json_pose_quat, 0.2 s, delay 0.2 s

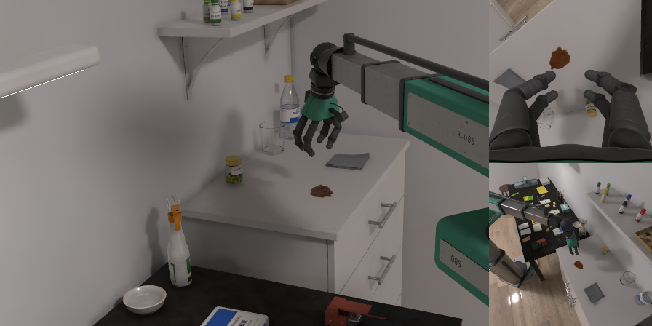R 14 -848 1016, 1 -26 -97, 95 31 -7, 44, tips 18 -30 146, 18 30 147, -18 30 147, -18 -30 147. Camera 689 658 1579, -28 -89 -34, -95 32 -6
{"arm": {"position": [0.014, -0.848, 1.016], "rotation": [0.082, 0.580, 0.804, -0.103], "gripper": 0.044, "thumb": [0.018, -0.030, 0.146], "index": [0.018, 0.030, 0.147], "middle": [-0.018, 0.030, 0.147], "ring": [-0.018, -0.030, 0.147]}}

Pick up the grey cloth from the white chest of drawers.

{"arm": {"position": [-0.060, -0.920, 1.019], "rotation": [0.091, 0.650, 0.746, -0.117]}}
